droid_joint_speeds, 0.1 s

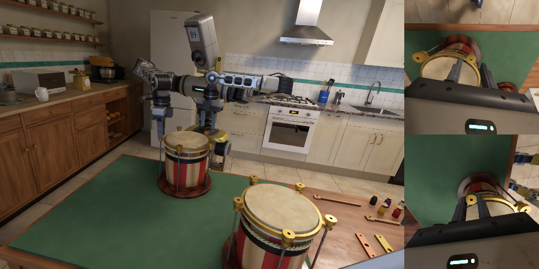R joints 110 4 -109 64 116 -84 126, 512 3 244, 0 0 -100, -95 -32 0, 23. L joints 114 45 -96 119 110 -91 -108, 358 149 271, 0 0 -100, 1 100 0, 40. Torso joints 475. Base. Camera 1212 463 572, -87 -34 -36, -40 91 8

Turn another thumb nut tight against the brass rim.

[0.00, 0.00, 0.00, 0.00, 0.00, 0.00, 0.00, 1.00, 0.05, 0.01, 0.00, -0.08, 0.05, -0.05, 0.45, 0.64, 0.000, 0.000, 0.000, 0.00]
